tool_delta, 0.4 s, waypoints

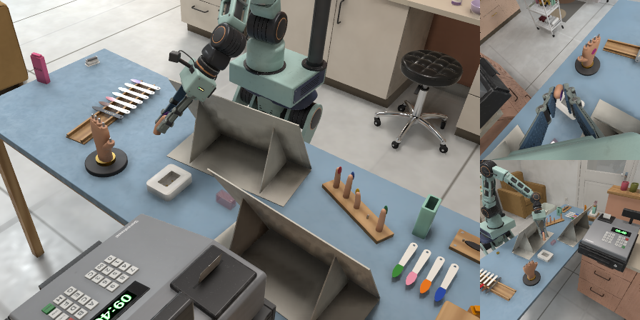R -186 763 1052, -61 78 -17, -25 2 97, 19. Base. Camera 998, 1 65 76, 100 -2 0

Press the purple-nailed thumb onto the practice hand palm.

R542562571470480545491
